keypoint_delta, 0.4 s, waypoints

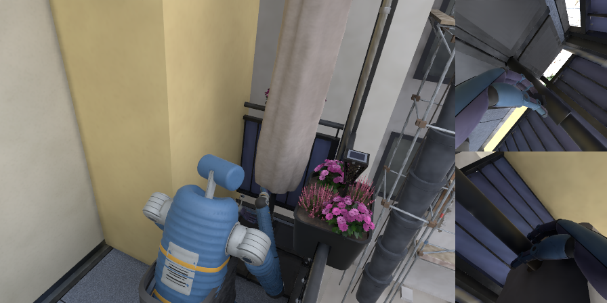R 403 1243 1605, 83 -3 56, -56 5 83, 42, tips 24 11 146, 26 68 143, 6 68 143, -10 69 137. L 327 1562 1639, 86 -21 -47, -26 -96 -6, 36, tips 17 -16 144, 21 -68 141, 5 -67 142, -10 -67 138. Camera 1863, 3 52 85, 100 -6 0

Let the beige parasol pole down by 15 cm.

R499476501492507511509502487t493535498i495478492m499487495r499495498 L507495511481544455493490494t501458496i500516495m500508496r500500500
